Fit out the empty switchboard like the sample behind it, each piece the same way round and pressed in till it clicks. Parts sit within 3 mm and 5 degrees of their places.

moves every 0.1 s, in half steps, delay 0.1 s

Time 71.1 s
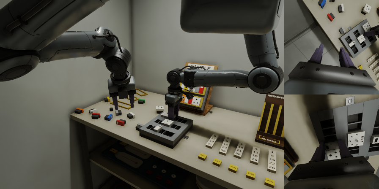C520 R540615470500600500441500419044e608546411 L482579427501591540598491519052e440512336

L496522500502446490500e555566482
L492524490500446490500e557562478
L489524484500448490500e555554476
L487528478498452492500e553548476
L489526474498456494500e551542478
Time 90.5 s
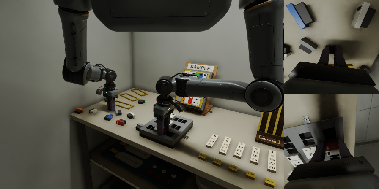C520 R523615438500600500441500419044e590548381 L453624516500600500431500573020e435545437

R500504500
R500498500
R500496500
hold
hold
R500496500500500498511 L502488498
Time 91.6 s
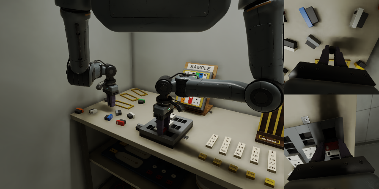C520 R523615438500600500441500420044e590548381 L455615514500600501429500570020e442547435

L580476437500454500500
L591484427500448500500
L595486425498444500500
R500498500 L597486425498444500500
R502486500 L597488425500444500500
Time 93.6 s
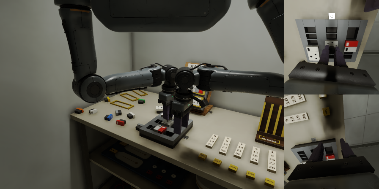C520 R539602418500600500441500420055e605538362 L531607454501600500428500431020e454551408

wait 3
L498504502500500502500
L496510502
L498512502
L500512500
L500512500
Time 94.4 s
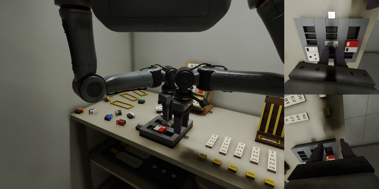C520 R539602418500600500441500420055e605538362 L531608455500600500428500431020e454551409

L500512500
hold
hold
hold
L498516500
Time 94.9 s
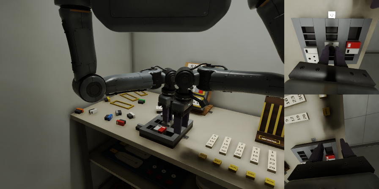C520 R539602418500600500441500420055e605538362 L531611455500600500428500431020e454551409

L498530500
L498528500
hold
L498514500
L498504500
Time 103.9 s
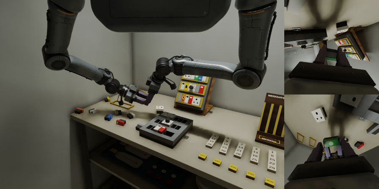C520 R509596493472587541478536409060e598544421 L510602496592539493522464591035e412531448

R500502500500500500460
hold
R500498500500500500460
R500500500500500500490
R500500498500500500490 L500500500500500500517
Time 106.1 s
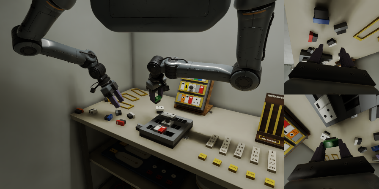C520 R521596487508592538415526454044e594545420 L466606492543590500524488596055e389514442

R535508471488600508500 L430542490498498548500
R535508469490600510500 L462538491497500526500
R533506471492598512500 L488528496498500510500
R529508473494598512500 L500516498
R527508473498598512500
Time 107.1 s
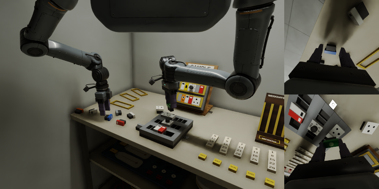C520 R538600471510599494483508598044e588549408 L449616489505600499524500597055e394517447

R527512481512590508500
R523520485510572504500
R516528489506552502500
R506528498504528502500
R502524500502510500500
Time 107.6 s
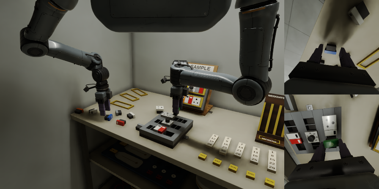C520 R544604467500600499555501583044e588550397 L449616489505600499524500597055e394517447

R500514500
hold
hold
R500500500
hold
hold
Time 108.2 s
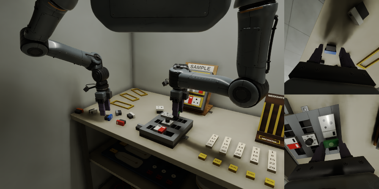C520 R545608467500600500559500581044e585551395 L449616489505600499524500597055e394517447

hold
R500506498 L500510500
R498512498 L500520500500500502500
R498516498 L500528498
R500518500 L500532500500500500460
R500522500 L500528500500500500460
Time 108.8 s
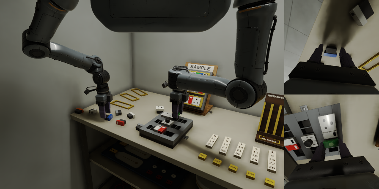C520 R545611466500600500559500581044e582551393 L449621489504600499524500597055e395518447

R498524500 L502518500500500500460
R500528500 L500508500
R500530500 L498502500
R500528500 L498500500500500500460
R500524498 L498500500500500500490
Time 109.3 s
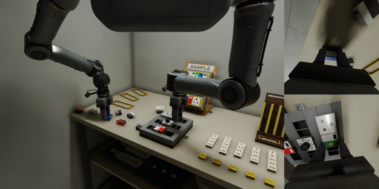C520 R544615467499600500559500581044e574551390 L450625489504600498524501597035e397520447

R500526498 L498500500500500500490
R500524498 L498500500500500500490
R500518498
R500510498
R500502500
R500496500
hold
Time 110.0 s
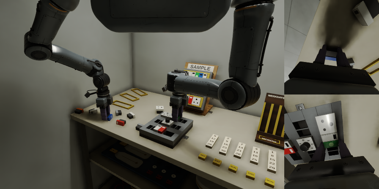C520 R544615467499600500559500581044e575551390 L450625489504600498524500597035e397520447

hold
hold
R500496500500500498511
hold
hold
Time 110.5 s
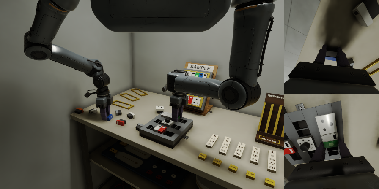C520 R544615467500600500559500581044e575551390 L449625489504600498524501597035e397520447

hold
hold
hold
R498498498 L500498500
R500488500 L500486500
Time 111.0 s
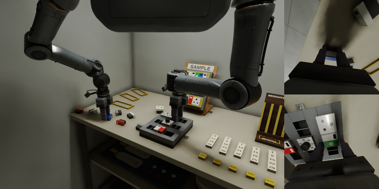C520 R544615466500600500559500581055e576551391 L449625489504600498524501597035e397520447

R500476502 L502472500
R492456508502494500500 L510454502502498492500
R482438513506484498505 L526440503501494482500
R463430527512468494500 L560442506503486460500e467474481
R443430540516452491500 L596448511504480436500
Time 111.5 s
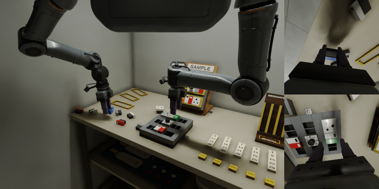C520 R541603469502600504551496586055e588550398 L454613490514599500521497598035e393516445

R428428551522440491500 L620452512511478420500
R420428555524434493500 L633452515519478411500
R418430555526434497500 L635450517525480409500
R418432555526436501500 L631446519531484411500
R428448549522446503500 L623446518537488417500
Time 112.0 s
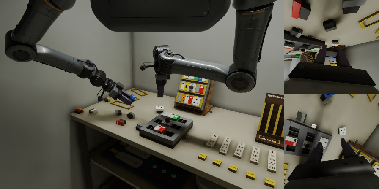C520 R521583483499596527495473596060e591546419 L488599493578559521492477597035e389519432

R443470540516458503500 L609450514537490427500
R467494527510476504500 L580464509530494445500
R486508514504490502500 L552478506521496465500
R496510506 L524488503511498484500
hold
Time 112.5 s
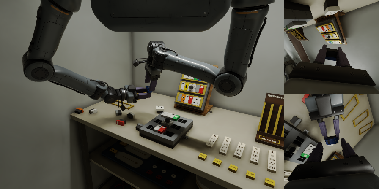C520 R510579491489593535470463588060e579549416 L511589496594505534470463588035e405536425

hold
L500502500
hold
hold
hold
R498506502
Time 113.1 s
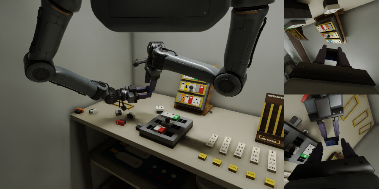C520 R510579491488593535470463588060e579549415 L511589496594504534470462587035e406536424

R496512504502500500500
R496518506
R496520508
R496516508
R498510506500498502460
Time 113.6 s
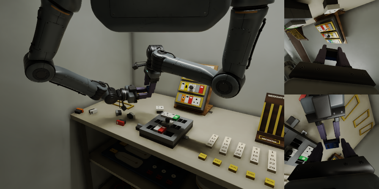C520 R509583493488593536470462587060e576549413 L511589496594505534470462587035e406536425

R500506502500498500460
R500502498500500500460
R500500500
R500500500500500500460
R500500500500500500490
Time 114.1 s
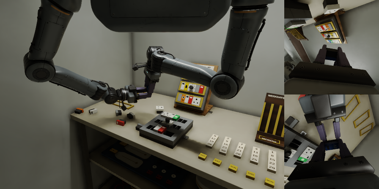C520 R509584493488592536470462587044e575550411 L511589496594505534470462587035e406536425

R500500500500500500490 L500500500500500500517
R500500500500500500490
hold
hold
hold
hold
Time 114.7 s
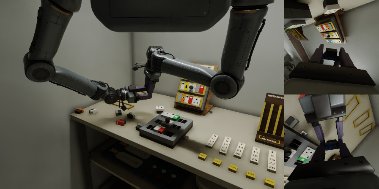C520 R509584493488592536470462587044e575550411 L511589496594504534470462587052e406536425

L498500498
L488500496
L474500491
R502494496500496500500 L453502486496498504500
R508492490498486498500 L439506482490492512503
R519498477494466496500 L437522484475482531500
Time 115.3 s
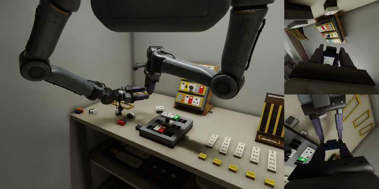C520 R509584493487592536468462587044e575550411 L505589495593506535470463588052e402534422

R533506465492444494500 L444538492462472547500
R543514460492432492500 L450546496452466558500
R547522462490426490500 L456550498446466562500
R547526464492424488500 L458548497444470562500
R547526466494426488500 L458546495444476560500
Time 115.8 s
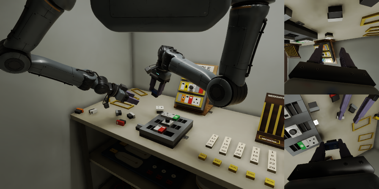C520 R518586484478596519426471561044e565551393 L490599492568559543459481589055e391526417

R549524464496426486500 L460546491448480556500
R553526462497420484500 L464550493456484546500
R559528460497414484500 L474550493465490533500
R561528460501412484500 L486542494479496519500
R559528462503412484500 L496528496
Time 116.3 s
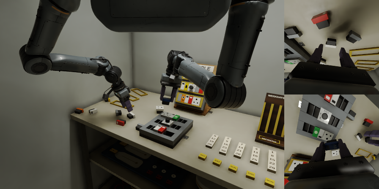C520 R533593474484599500402484492044e562550386 L480612490526595517448498586055e402532432

R557530462505414484500 L500516496
R551532468508420488500
R541538477508438492500
R525540485506460494500
R512534492502480498500
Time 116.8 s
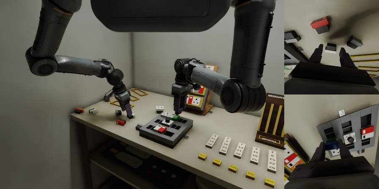C520 R547602464498600499434498425044e572550378 L480616490523596514448500585055e404533433

R504522498500494500500
L498500500500500502500
hold
hold
hold
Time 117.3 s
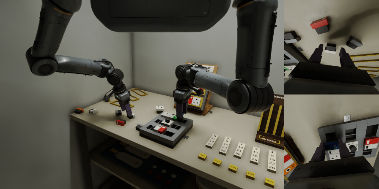C520 R549608463500600500441500419044e576549378 L479616490522596514448500585055e405533434

hold
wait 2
R500504500502500500500 L502508502
R500510500 L504518504
R502516500 L508528504498500498500
R500518500 L510532504500500498460
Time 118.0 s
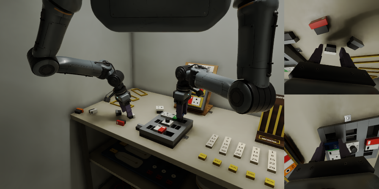C520 R549609463500600501441500420044e577549378 L480619490523596514448500585055e406534434

R500522500 L508526504500500500460
R500526500 L504516502500500500460
R500530500 L500506504
R500532500 L498502500500500500460
R500532500 L500500500500500500464
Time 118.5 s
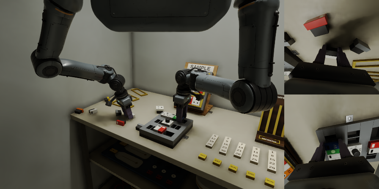C520 R549614463499600500441500420044e578549379 L481624491523596514448500585035e408535434

R500532500
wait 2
R500520500
R500512500
R500504500
R500498500 L498500500
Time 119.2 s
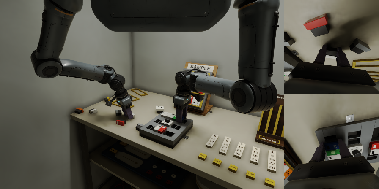C520 R549615463500600500441500419044e579550379 L482624491523596514448500585035e408535434

hold
R500496500
hold
hold
R500496500500500498511
hold
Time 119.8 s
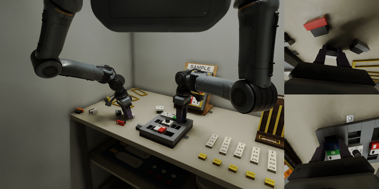C520 R549615463500600500441500420044e579550379 L481624491523596514448500585035e408535434

hold
hold
hold
hold
R500496500 L500494500
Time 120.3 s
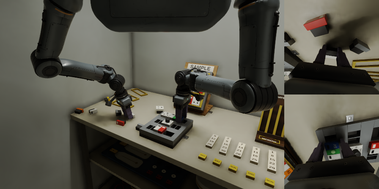C520 R549614463500600500441501420055e579549379 L481624491523596514448500585035e408535434

R500484500 L500484500
R496462500502498502500 L502466500502502500500
R488440498506496502500 L506446498504504496500
R472424497512490502505 L516434491512512488500
R452410500522482505500 L535430481523526475500
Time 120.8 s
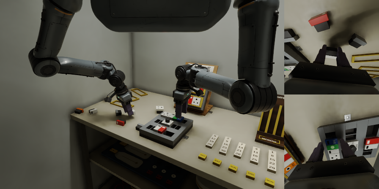C520 R548606463499600503442502419055e578549377 L482616491525596515449500586035e406534434

R436404496528474507500 L555426470535538461500
R428402495530472509500 L571424462540550447500
R424400497532470513500 L577420457540558439500
R420398499533468515500 L576416453536562433500
R426412499528468513500 L572418447528562431500
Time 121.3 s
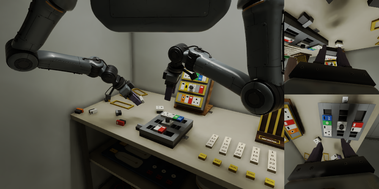C520 R531579462488595528461521410060e587548376 L498595482567571523483485597035e392525424

R438438502522474511500 L566422446522564433500
R454468506514482510500 L554434454514556443500
R474492509508490506500 L537452469507540460500
R486504506 L519474481503524476500
L508490492
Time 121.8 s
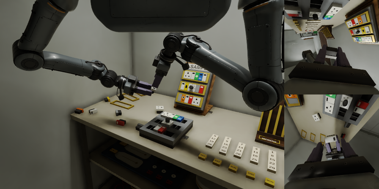C520 R516565463473587541477536409060e591549384 L513576469597523487520466592035e396527430

hold
R500502498
hold
hold
hold
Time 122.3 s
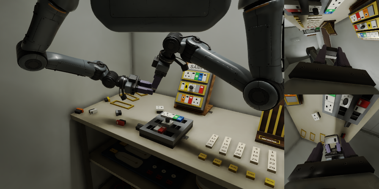C520 R515565463473587541477536409060e592549385 L514575468597519483523465591035e397528432

hold
R498506504
R498512508
R496518510
R494520508
R496516508
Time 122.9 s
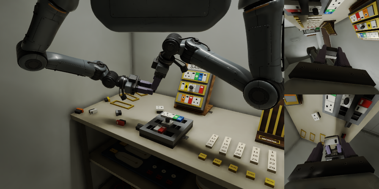C520 R515568465473587541477536409060e593549387 L514575468597519483523465591035e397528432

R498512504498500500460
R498506502498500500460
R498502500500500500460
hold
R500500500500500500460
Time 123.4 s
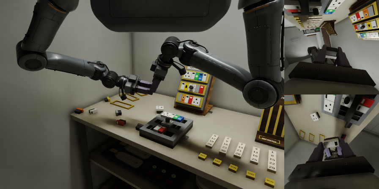C520 R514570466473587541477535409047e594549389 L514575468597519483523465591035e397528432

R498500498500500500490
R498500500500500500490 L500500500500500500517
R500498500500498500490
R500500500
hold
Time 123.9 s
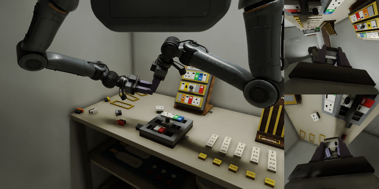C520 R514570466473587541477535409044e594549389 L514575468597519483523465591035e397528432

hold
hold
L498500500
L486498502
R502498500500502500500 L470496505
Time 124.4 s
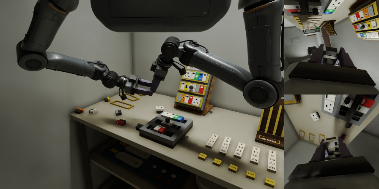C520 R514571466473587540478535409044e594549389 L514575468597519483523465591052e397528432

R504494498500508500500 L448498514498496506500
R510492496498516500500 L433506526498490514503
R522500495494538498500 L424532549495476536500
R532510493490564498500 L420562569492460558500e462458489
R546520498488584496500 L421584583487450577500
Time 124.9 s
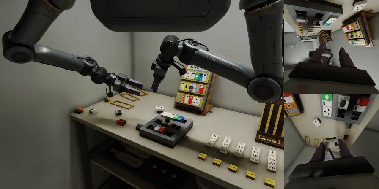C520 R517570465483589543458533415044e600547396 L497580476592538496516472594052e388520429

R546530496486596498500 L417596589479448587500
R544534492486600502500 L413598585471450589500
R544532494486600504500 L415594581469456585500
R544532492488600506500 L432584564472468569500
R540532491490600508500e475512481 L451574542478478549500
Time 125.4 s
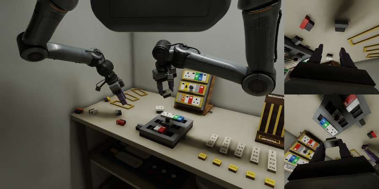C520 R530578463517594529405524480044e600546408 L474605500535593510485495599055e394521441

R536532491490598510500e477512475 L475556519487490526500
R534532489492598512500e485508473 L492536504494498510500
R534532491496598514500 L498518500498500504500
R534532493498598514500
R532532495502598514500
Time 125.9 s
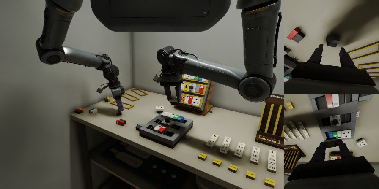C520 R540587461521598501427515567044e595548401 L469616504518598504478500597055e406525451

R530532495504598514500
R530530497506596512500
R530530499508596512500
R530532501510594510500
R530534499512590506500
